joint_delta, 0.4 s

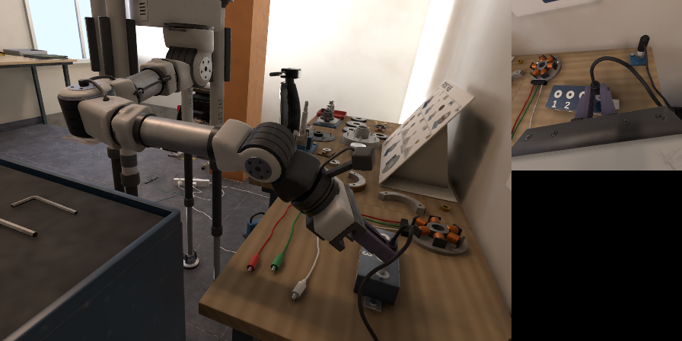R joints 58 81 -89 91 -79 39 -25, 899 25 84, 54 62 -58, 75 -66 0, 14. Torso joints 585. Base. Camera 1088 -351 356, -74 53 -40, 56 83 7

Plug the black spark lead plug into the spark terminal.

R499483489493493491487487 B500500500
